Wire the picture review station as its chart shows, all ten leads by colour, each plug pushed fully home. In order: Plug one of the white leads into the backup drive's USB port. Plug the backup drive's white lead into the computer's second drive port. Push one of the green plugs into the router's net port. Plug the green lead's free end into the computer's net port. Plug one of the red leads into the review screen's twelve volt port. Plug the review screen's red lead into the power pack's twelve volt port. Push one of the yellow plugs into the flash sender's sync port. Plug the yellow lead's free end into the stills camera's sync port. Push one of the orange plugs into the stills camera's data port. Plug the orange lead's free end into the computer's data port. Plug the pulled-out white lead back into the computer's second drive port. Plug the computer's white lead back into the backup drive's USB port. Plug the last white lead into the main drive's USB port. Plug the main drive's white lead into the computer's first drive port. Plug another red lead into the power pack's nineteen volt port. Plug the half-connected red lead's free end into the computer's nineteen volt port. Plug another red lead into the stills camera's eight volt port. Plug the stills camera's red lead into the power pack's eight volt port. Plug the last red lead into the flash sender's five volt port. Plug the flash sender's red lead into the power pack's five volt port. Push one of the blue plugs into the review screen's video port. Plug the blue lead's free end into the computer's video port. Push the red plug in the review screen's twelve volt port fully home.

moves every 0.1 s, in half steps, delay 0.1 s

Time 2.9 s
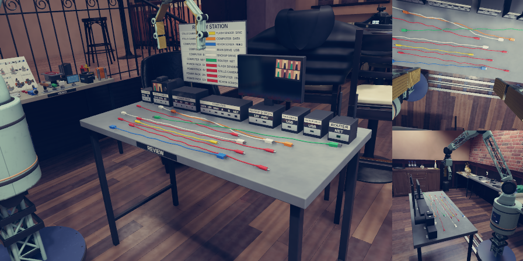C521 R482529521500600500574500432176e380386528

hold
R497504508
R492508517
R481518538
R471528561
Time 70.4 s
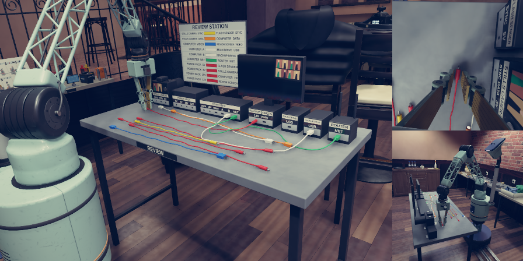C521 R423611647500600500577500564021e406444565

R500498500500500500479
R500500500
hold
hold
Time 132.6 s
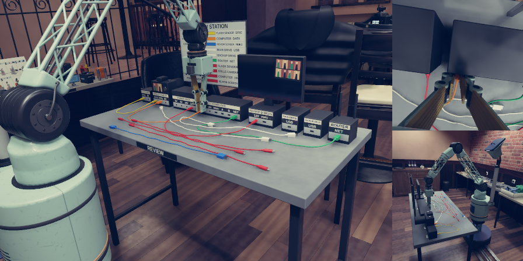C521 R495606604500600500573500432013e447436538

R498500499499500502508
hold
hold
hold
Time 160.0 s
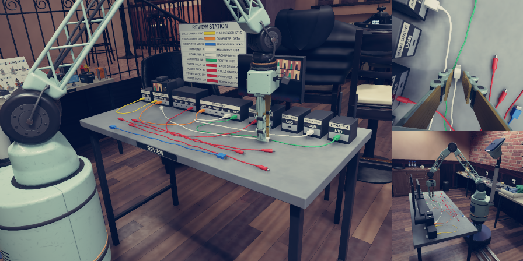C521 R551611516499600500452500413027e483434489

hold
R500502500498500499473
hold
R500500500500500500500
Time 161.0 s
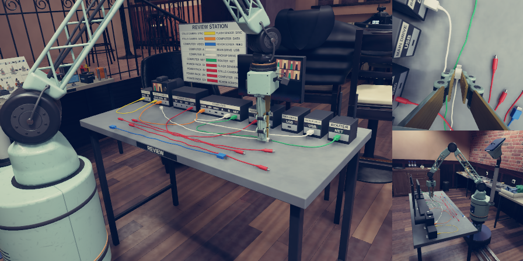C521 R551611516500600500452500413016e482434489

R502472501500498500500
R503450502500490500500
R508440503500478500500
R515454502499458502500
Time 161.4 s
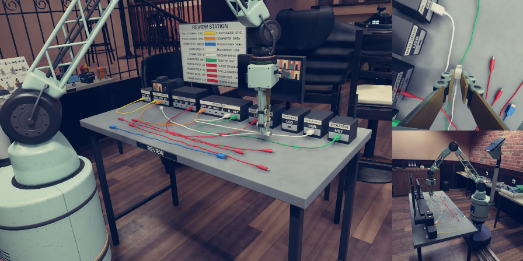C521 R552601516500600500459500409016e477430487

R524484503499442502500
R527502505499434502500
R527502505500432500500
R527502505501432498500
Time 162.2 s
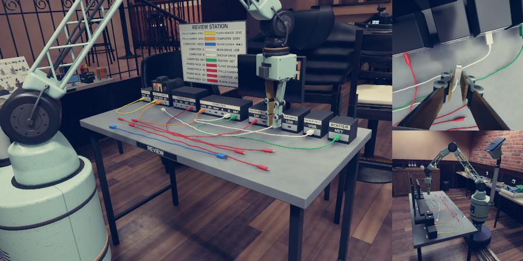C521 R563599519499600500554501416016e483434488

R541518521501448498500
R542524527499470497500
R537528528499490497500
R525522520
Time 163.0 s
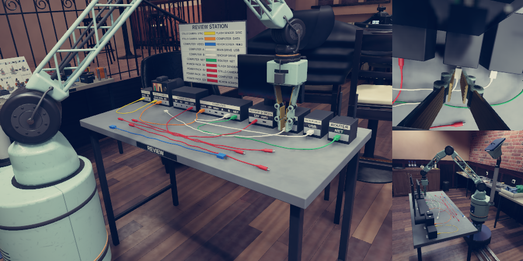C521 R574606525500600500573500432016e491444493

R500500500
hold
R502500501
R506500506
R509500508
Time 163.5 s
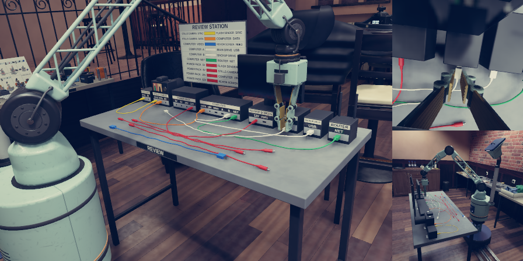C521 R574606525500600500573500432016e492444493

R509500508
R508500510
R510500511
R513500513
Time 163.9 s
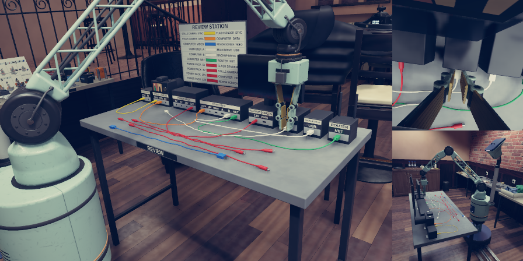C521 R575606527499600500573500432016e493445494

R515500514
R513500513
hold
hold
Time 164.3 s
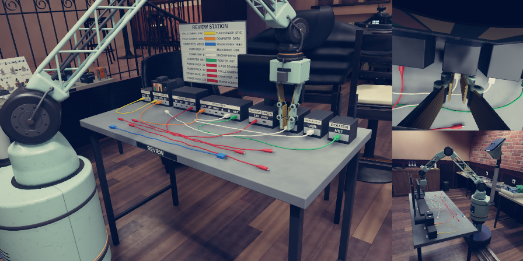C521 R576606528498600499573500432016e494447495

R503502502
R499502497
R498500496
hold
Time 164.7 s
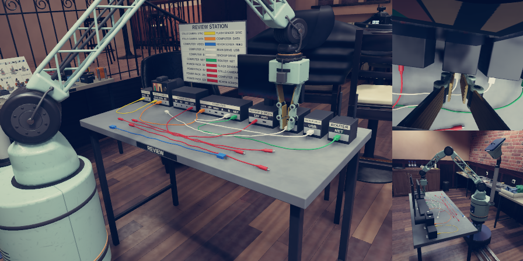C521 R576606528501600501573500432016e492445494

hold
R498500499499498502515
R498500499500498500508
R498500499500500500500
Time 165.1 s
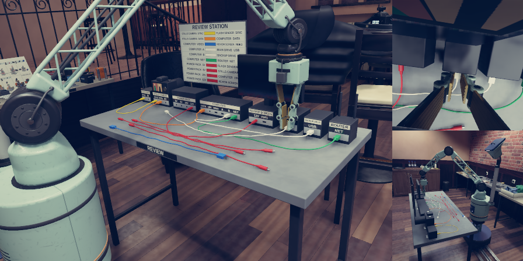C521 R576606528500600500574500432023e493445494

hold
hold
hold
R500494500
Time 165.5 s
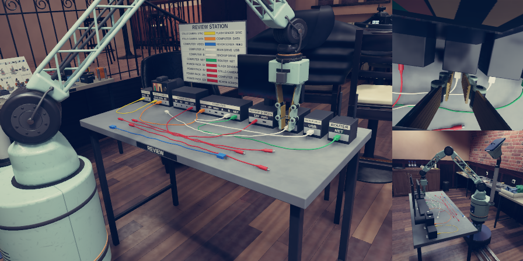C521 R576606527500600500573500432024e493445494

R498482499
R482470496
R454464490
R426470501500496500532
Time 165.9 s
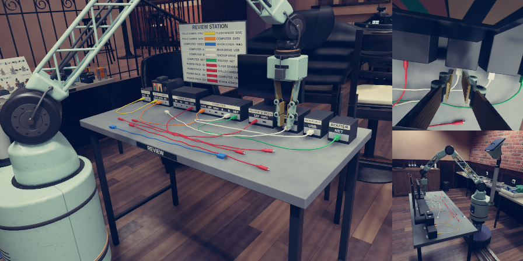C521 R572601526500600500573500432024e488440492

R404484522500490500500
R395496547499482502500
R399500567498474503500
R405500580498472503500
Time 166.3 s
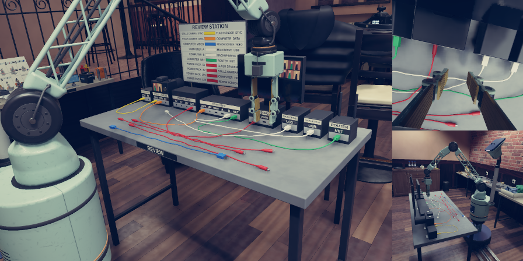C521 R550599535501600500581499442056e474431497

R409502582500472504500
R409500582501470503500
R409502582501470503500
R408500584502470504500
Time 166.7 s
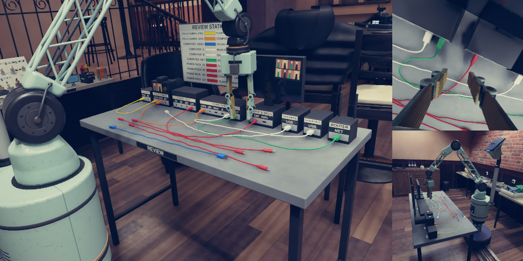C521 R530599553502600499592498461056e463428507

R409500585502470504500
R407502584501472506500
R406502583501472506500
R409502582502472504500
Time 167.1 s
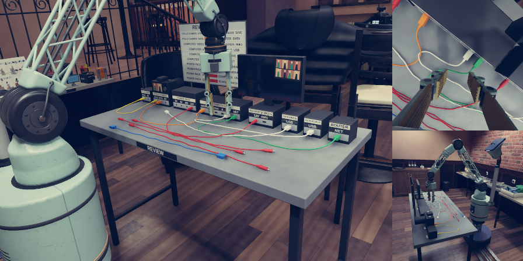C521 R510599571501600499598499482056e453426517

R407500584502470504500
R409500585502470504500
R409500585502472504500
R407500584502472504500
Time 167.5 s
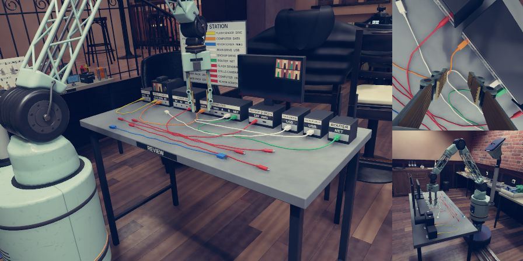C521 R490599589501600499600499504056e441426527

R408502584502470504500
R408502584504470505500
R409502585504472505500
R415502579502474504500
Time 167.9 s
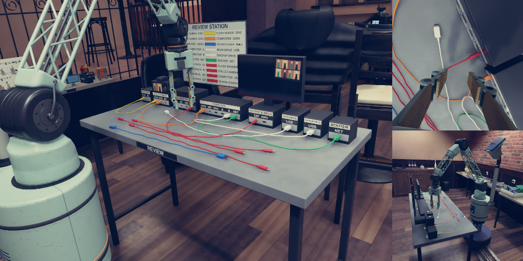C521 R470599607501600499597499525056e430428537

R422502572502474504500
R433502562503478502500
R448500550503484502500
R462500535502488504500
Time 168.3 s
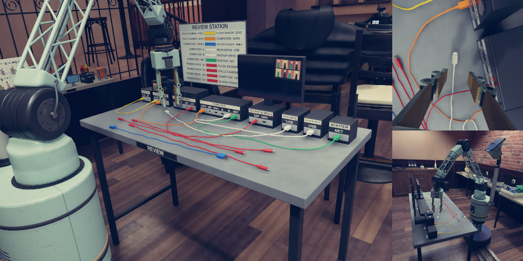C521 R455599620501600499591499541056e422430545

R476500523502492504500
R487500513
hold
hold
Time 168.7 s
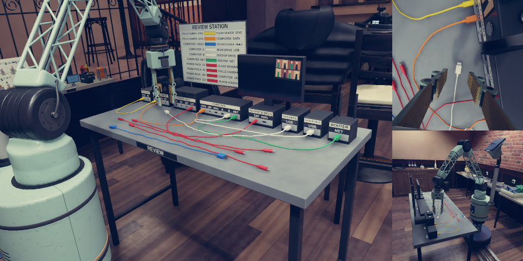C521 R452599623500600499590500544056e421431546

hold
hold
R500514500502500501470
R501530503
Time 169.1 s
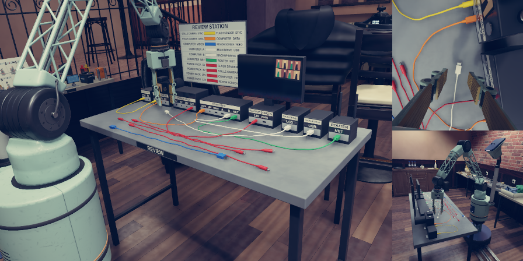C521 R452600623500600500590500544056e421431546

R501544503
R501546503
R502540501
R502526501
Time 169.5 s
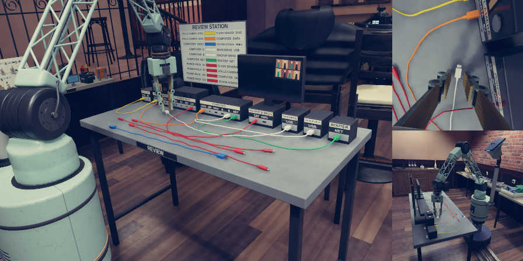C521 R452610623499600500590501544026e423436551

R500510500
hold
R498500499
R500500500500500500474
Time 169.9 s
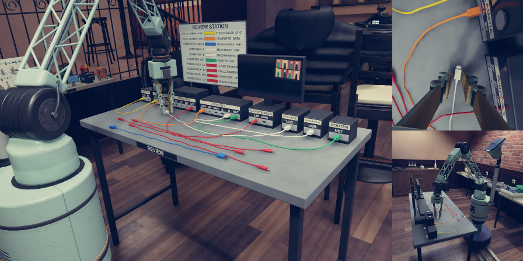C521 R452611623499600500590500544026e424437552

hold
R500500500
hold
hold
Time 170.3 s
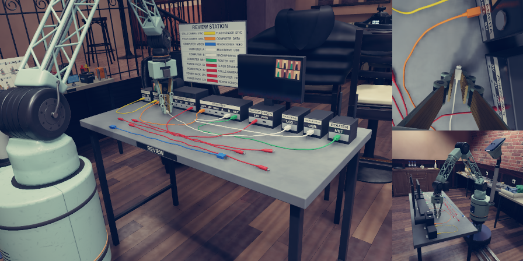C521 R452611623499600500590500544016e424437552

hold
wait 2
R500488500
R501472498500502500500
R508450491500508500500
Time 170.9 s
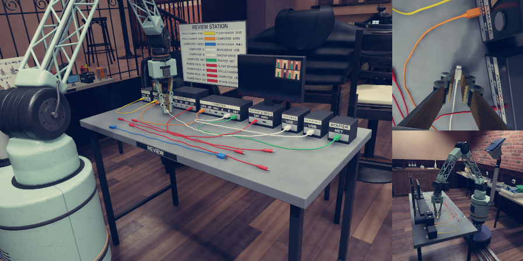C521 R452608623500600500590500543016e423435550

R522440481500514500500
R545454458500532500500
R569482439497548501500
R581498428497556501500
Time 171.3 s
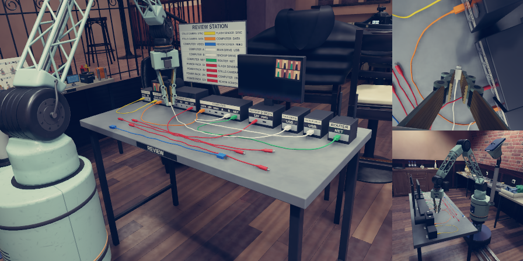C521 R461599615500600501598500522016e426429541

R582500426497556501500
R580500425498556499500
R581502428497556498500
R581502428497556498500
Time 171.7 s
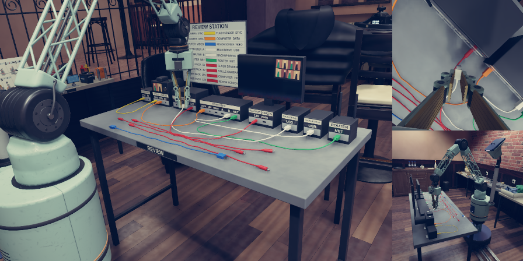C521 R479599599499600502598502479016e437427532

R581504428497556498500
R580504429497554498500
R581506435497550498500
R582514452497538498500
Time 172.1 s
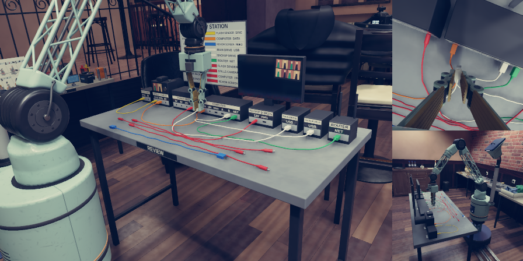C521 R497600584498600502581502441016e447427524

R580520474497526498500
R568526493
R554524503498504496500
R534522510
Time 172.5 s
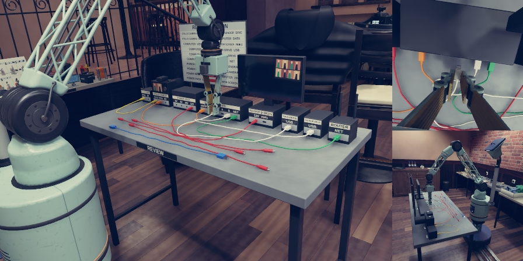C521 R511605581498600500573502432016e457433524

R517516511
hold
hold
hold
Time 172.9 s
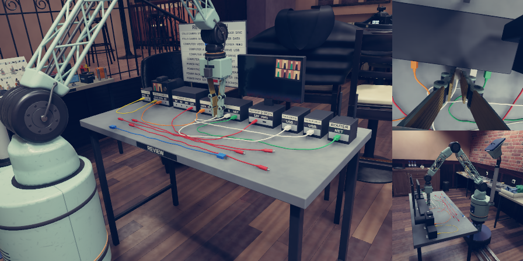C521 R514607582499600500573501432016e458434526

hold
R505500503
R509500508
R510500511
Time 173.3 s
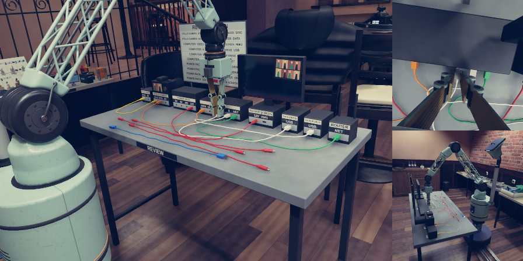C521 R515607583499600500573501432016e459435526

R508500510
R510502511
R511502512
R513502513
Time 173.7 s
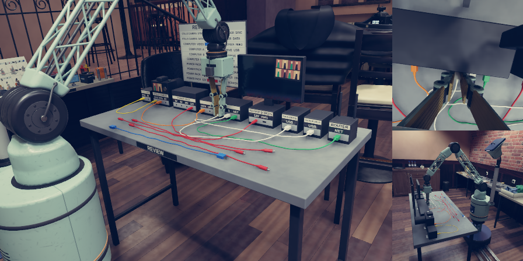C521 R516606584499600500573501432016e460436527

R513502513
R510502511502500497500
R510502511
hold
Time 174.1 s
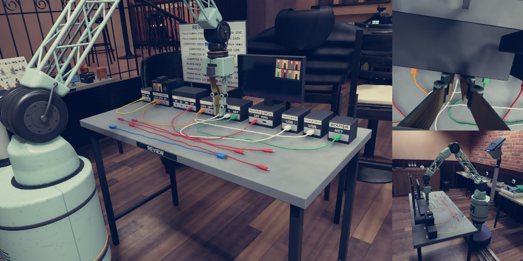C521 R516606584499600499573500432016e460436528

hold
R504502505
R498502499
R499502497
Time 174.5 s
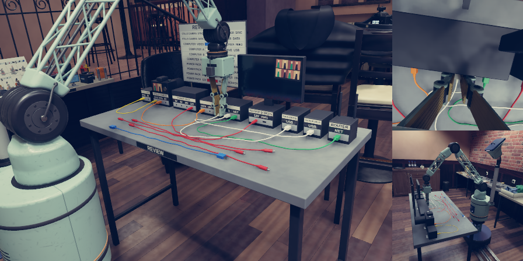C521 R516606584500600501573500432016e459435527

hold
R498500499
hold
R498502499500500500515
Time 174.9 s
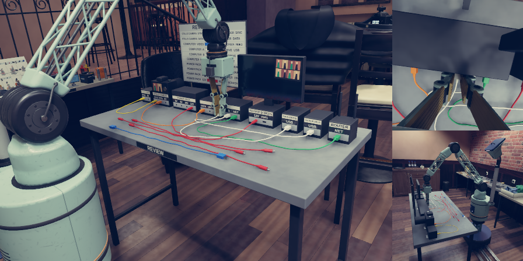C521 R516606584500600500573500432016e459435527

R499500497499500502508
hold
hold
hold
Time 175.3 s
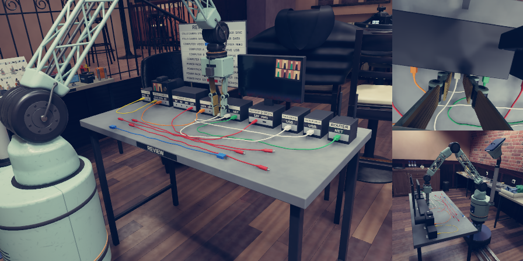C521 R516606584500600500573500432024e459435527

hold
hold
R498490499
R494476499
R474464493
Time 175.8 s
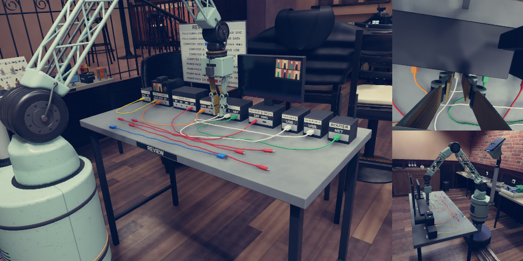C521 R515604584500600500573500432024e458434526

R447462490500498500532
R415476492500488500500
R393492497500476500500
R384502508499460502500
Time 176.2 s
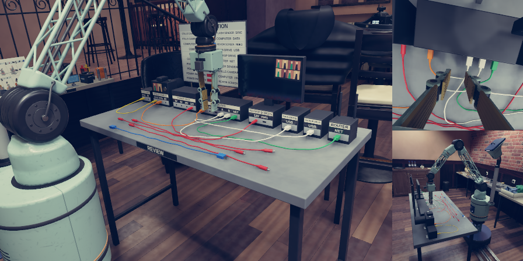C521 R499599582501600501579500439053e446426523

R382500518499446502500
R383500526499438502500
R381500524498436503500
R384500524498436503500
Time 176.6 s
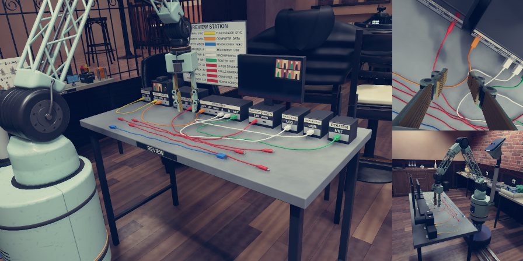C521 R473599587502600500598498478056e432421526

R384502524500436504500
R383502526500436504500
R383502526500438504500
R384500524500438504500
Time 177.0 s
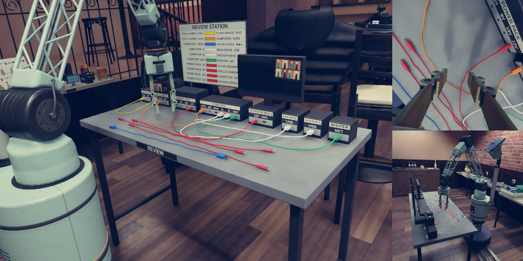C521 R448599592502600500597498526056e418419529

R388500524500438504500
R398502523499444506500
R410502519499452506500
R428502516501460506500
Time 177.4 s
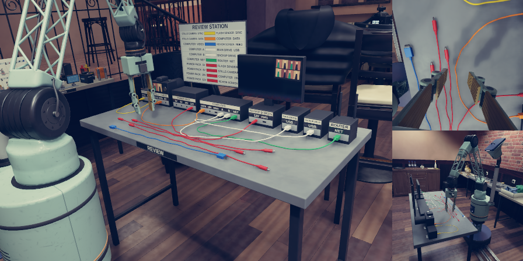C521 R426599597502600499578499563056e405418532

R442500513501470506500
R464500508501480506500
R478500505500488504500
R491500504500494504500
